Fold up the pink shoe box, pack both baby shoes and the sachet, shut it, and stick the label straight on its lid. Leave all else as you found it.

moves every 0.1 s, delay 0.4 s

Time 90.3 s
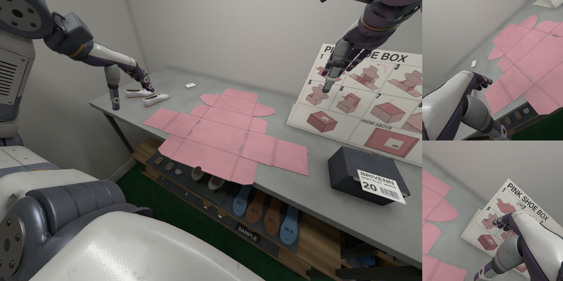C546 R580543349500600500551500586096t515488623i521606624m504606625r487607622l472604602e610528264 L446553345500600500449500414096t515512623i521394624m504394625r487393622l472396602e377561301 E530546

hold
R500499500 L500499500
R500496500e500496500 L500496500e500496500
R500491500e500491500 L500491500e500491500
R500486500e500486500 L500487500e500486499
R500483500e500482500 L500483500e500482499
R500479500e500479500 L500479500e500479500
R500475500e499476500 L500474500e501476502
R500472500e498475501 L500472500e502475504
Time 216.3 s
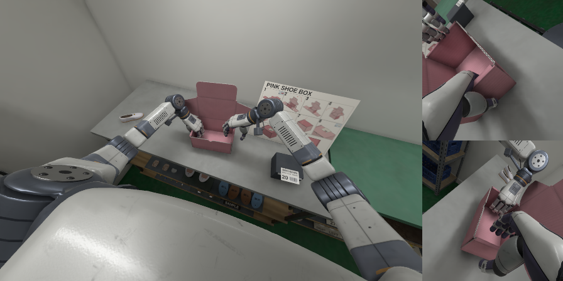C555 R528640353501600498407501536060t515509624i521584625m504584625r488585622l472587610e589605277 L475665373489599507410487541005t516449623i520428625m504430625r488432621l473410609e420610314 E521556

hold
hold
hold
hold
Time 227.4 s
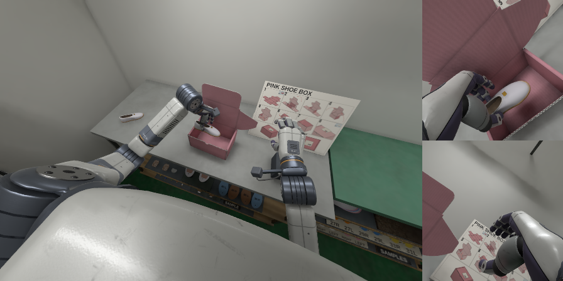C555 R560605331511563577512422561060t515509624i521584625m504584625r488585622l472587610e564636209 L497634364490598486445483418040t515477624i521408627m503437626r488425622l472396602e424617308 E521556

hold
L500500500
L500506500
L499516499498500501500
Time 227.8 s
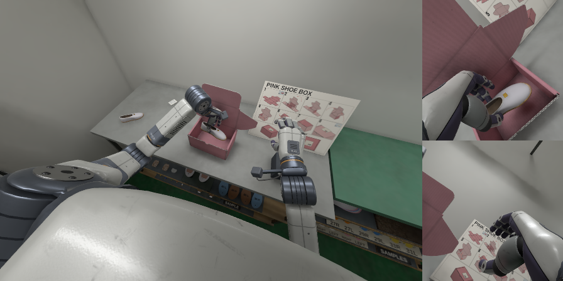C555 R560605331511563577512422561060t515509624i521584625m504584625r488585622l472587610e564636209 L503634361489598486441483421040t514478624i521408627m503438626r488425622l472396602e430618310 E521556

L498528497497500502500
L498535497497500503500
L498538496497500503500
L498536496497500502500
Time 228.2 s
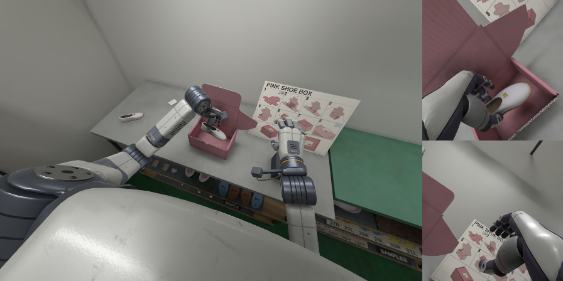C555 R560605331511563577512422561060t515509624i521584625m504584625r488585622l472587610e564636209 L502637361489598485441482421040t514478624i521408627m503438626r488426622l472396602e429618309 E521556

L498533495
L498530496499499501500
L498526496499500501500
L499521497499500501500
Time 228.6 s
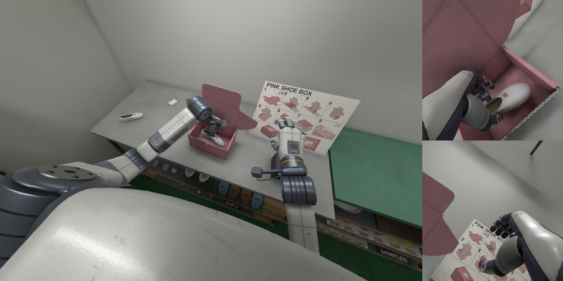C555 R560605331511563577512422561060t515509624i521584625m504584625r488585622l472587610e564636209 L502649360486597482442477422040t514478624i521408627m503438626r488426622l472396602e429620306 E521556

L499517497
L499514498
L499510499
L500506499
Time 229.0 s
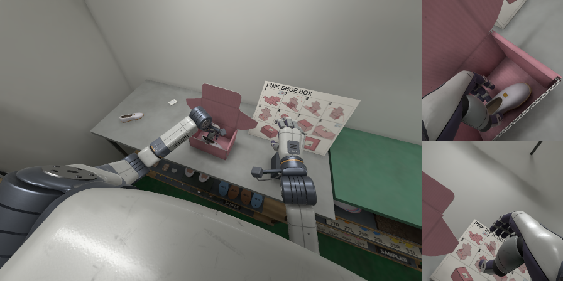C555 R560605331511563577512422561060t515509624i521584625m504584625r488585622l472587610e564636209 L501661358485597479442474422040t514478624i521408627m503438626r488426622l472396602e428623302 E521556

hold
L500501500
hold
Lt500492498m501508497
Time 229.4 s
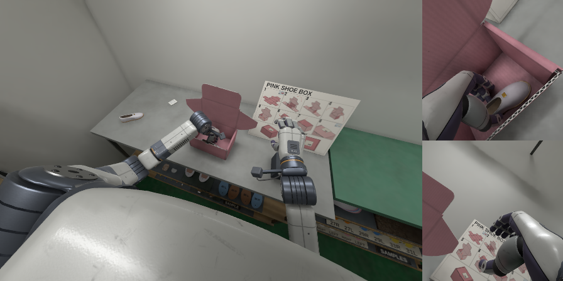C555 R560605331511563577512422561060t515509624i521584625m504584625r488585622l472587610e564636209 L501665358485597479442474422040t514478624i521408627m503438626r488426622l472396602e428624300 E521556

Lt500497500m500503499
Lt500499500m500501500l500501501
Ll500504502
L500499500m500501500l500506503
L501490502l500506503
L503479505i500501500l500504502
L503468507501499499500i500504499l500504502
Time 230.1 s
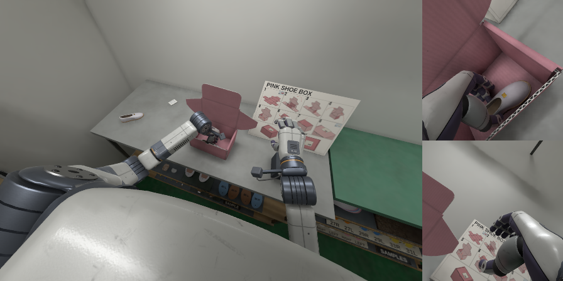C555 R560605331511563577512422561060t515509624i521584625m504584625r488585622l472587610e564636209 L501665358485597479442474422042t514480625i521408627m503438626r488426622l472396602e428624300 E521556

L502461506503497498500t499496499i500506499m500503499l500506502
L497455504506495496500i500506499l500508502
L494452503509493495500i500509499l500507501
L493458502509493495500t499496499i500510499m501504498l500508500
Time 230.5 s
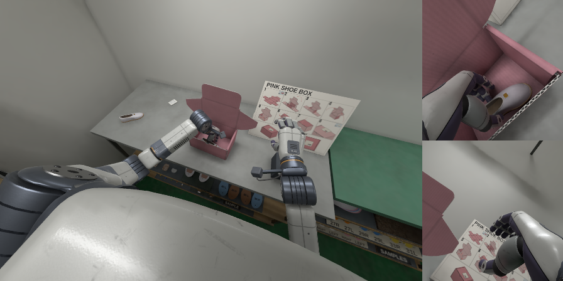C555 R560605331511563577512422561060t515509624i521584625m504584625r488585622l472587610e564636209 L501660359485597479443474422042t514480625i521409627m503436627r488426622l473406607e429622303 E521556

L495470501506494496500t499495500i500510499l500508500
L497484501503496498500i500509499m501505498
Li500508499
hold
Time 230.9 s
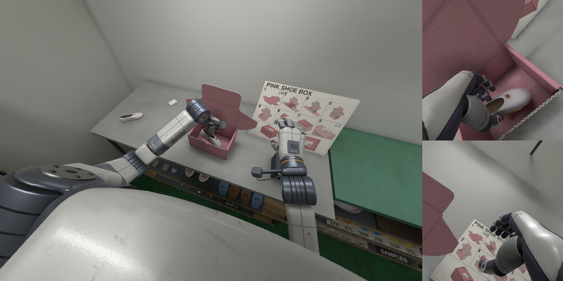C555 R560605331511563577512422561060t515509624i521584625m504584625r488585622l472587610e564636209 L500643361491599487447485417037t514479624i521419626m503436627r488426622l473415610e426621304 E521556

Lt499494499m500506498
hold
Li500501500
Lt499494499m500507498
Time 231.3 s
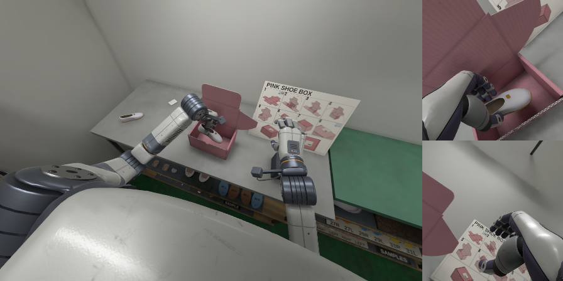C555 R560605331511563577512422561060t515509624i521584625m504584625r488585622l472587610e564636209 L499637361494599491451490414032t514479625i521429625m504436626r488426622l473422610e426621304 E521556

hold
Lt499493498m501507497
Lm501507497
hold
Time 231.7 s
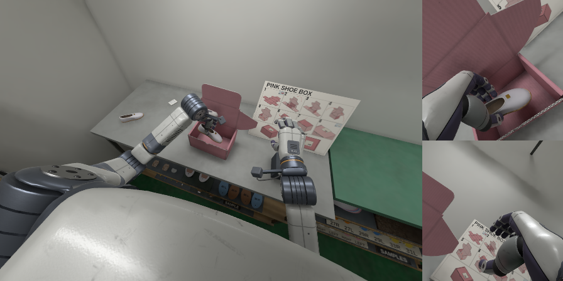C555 R560605331511563577512422561060t515509624i521584625m504584625r488585622l472587610e564636209 L499637361494599491451489414030t514479625i521432625m503436626r488426622l473422610e426621304 E521556

Lm501508497
hold
L494499502501499500500t499496499i500496500m501504497r500496500l500496500
L483499507501497500500t499515500i500481501m501483498r500482500l500485498
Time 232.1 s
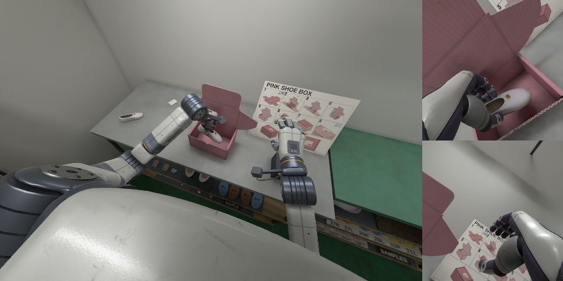C555 R560605331511563577512422561060t515509624i521584625m504584625r488585622l472587610e564636209 L499637361494599491451489414029t514479624i521432625m503437626r488426622l473422610e426621304 E521556

L467498514501494500500t500523501i500476502m501470499r500478500l500480496
L452498519501491499500t501527500i500479501m501469500r500482500
L441497523502489499500t502515499i500487499m500479500r500491500
L438496525502488499500i500493499
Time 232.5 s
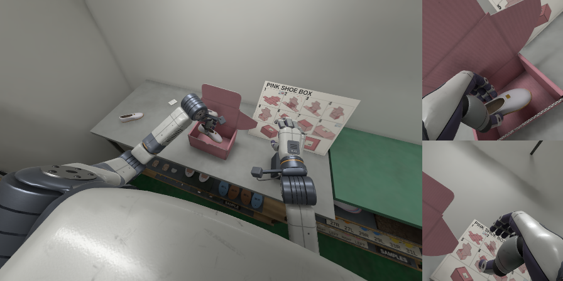C555 R560605331511563577512422561060t515509624i521584625m504584625r488585622l472587610e564636209 L499637361494599491451490414030t514479624i521432625m504437626r488425622l472421610e425620304 E521556

L437496526502488499500t501500500m499496500
L437497526502488499500
L436498526503487500500
L436498526503487500500
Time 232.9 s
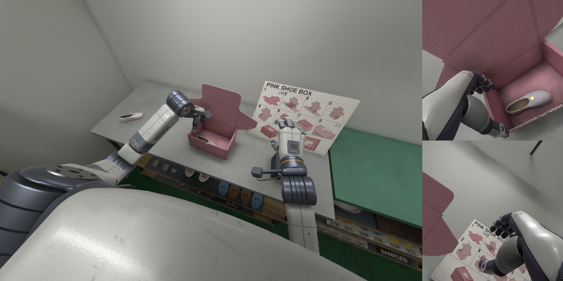C555 R560605331511563577512422561060t515509624i521584625m504584625r488585622l472587610e564636209 L482636368496600493460492409084t514505625i521406626m505405625r488403622l472402606e415618301 E521556

L436500525503486500500
L436502525503485500500
L436504524503485501500
L436506524503484501500
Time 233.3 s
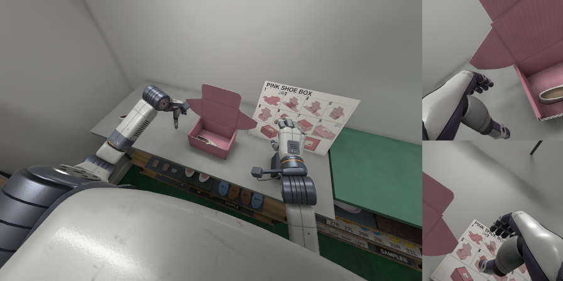C555 R560605331511563577512422561060t515509624i521584625m504584625r488585622l472587610e565636209 L455635379499600495478495403088t515505625i521402625m504401625r488402622l472402605e401612296 E521556

L436506524503484501500
L437507524503484501500
L436507524503483501500
L436507524504483501500
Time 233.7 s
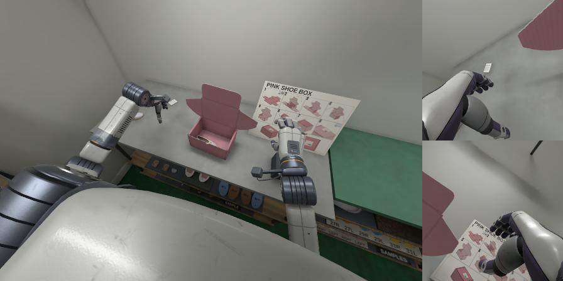C555 R560605331511563577512422561060t515509624i521584625m504584625r488585622l472587610e565636209 L430636389499600499497499400088t515505625i521402626m504401625r488402622l472402605e395608293 E521556

L437507524504483501500
L437506524504484501500
L439508523503484501500
L440509522503485501500
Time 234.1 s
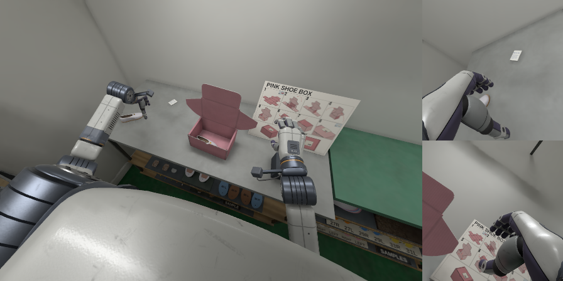C555 R560605331511563577512422561060t515509624i521584625m504584625r488585622l472587610e564636209 L406639399499600502519502402088t515505625i521402626m504401625r488402622l472402605e394606294 E521556

L453513518503488501500
L473518511502493501500
L490518505501497501500
hold
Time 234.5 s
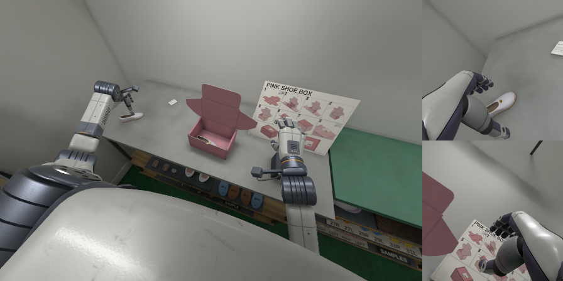C555 R560605331511563577512422561060t515509624i521584625m504584625r488585622l472587610e564636209 L384641407498600506538506408088t515505625i521402626m504401625r488402622l472402605e395604299 E521556

L501503501
hold
L501501500
L500502500t500496500i500505500m500505500r500504500l500503501
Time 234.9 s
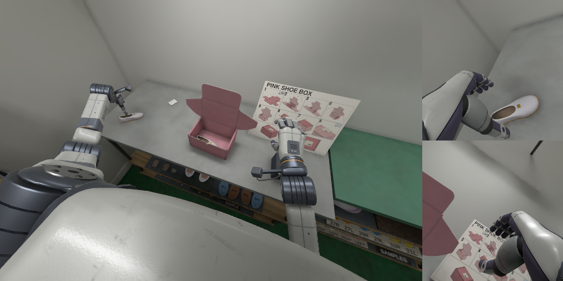C555 R560605331511563577512422561060t515509624i521584625m504584625r488585622l472587610e565636209 L371647411496600507548508413088t515505625i521402626m504401625r488402622l472402605e398602304 E521556

L499510500500502500500
L499521500500504500500i500504500m500505500l500502501
L499529499500504500500t500497500i500504500m500505500r500504500l500506503
L498531499500504500500t500497500i500504500m500505500l500513503
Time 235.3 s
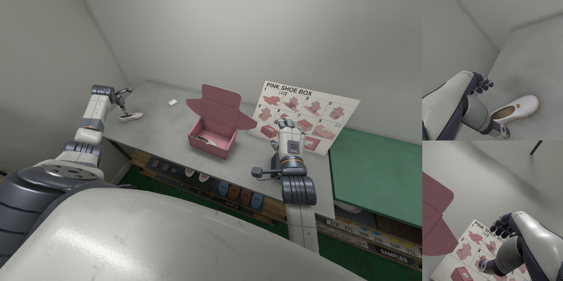C555 R560605331511563577512422561060t515509624i521584625m504584625r488585622l472587610e564636209 L371648412496600508548509413088t515505625i521402626m504402625r488402622l472402605e398602305 E521556

L498527500500503500500t500497500i500504500m500505500r500504500l500502501
L499522500t500497500i500504500m500505500r500504500l500506500
L500519500t500497500i500504500m500505500r500504500l500504500
L500517500t500497500i500504500m500505500r500504500l500506500
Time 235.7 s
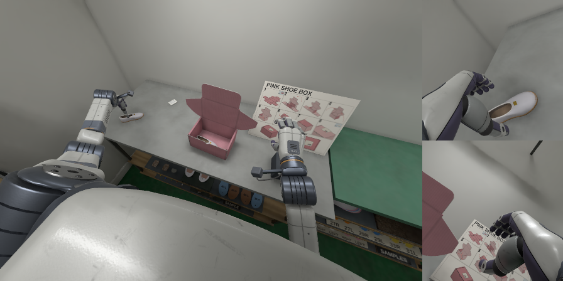C555 R560605331511563577512422561060t515509624i521584625m504584625r488585622l472587610e564636209 L371656412496600508544509411076t515500625i521409626m504408625r488407622l472407608e400604305 E521556

L500510500t500497500i500504500m500505500r500504500l500504500
L500505500t500497500i500504500m500505500r500504500l500504500
Lt500497500i500504500m500505500r500504500l500505500
Lt500497500i500505500m500505500r500505500l500505500
